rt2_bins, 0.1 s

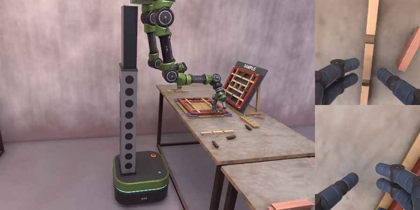R 529 -297 74, 0 0 -100, -46 89 0, 23, tips 0 -21 145, 12 19 147, -12 19 147. L 461 453 47, 0 0 -100, 1 100 0, 23, tips 0 21 145, 12 -19 146, -12 -20 147. Base. Camera -296 -1723 677, 23 91 -34, 97 -22 5

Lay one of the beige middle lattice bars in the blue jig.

0 128 128 128 128 128 128 208 128 128 128 128 128 128 128 128 128 128 128 122 128 128 128 207 128 128 128 128 128 128 128 128 128 128 128 128
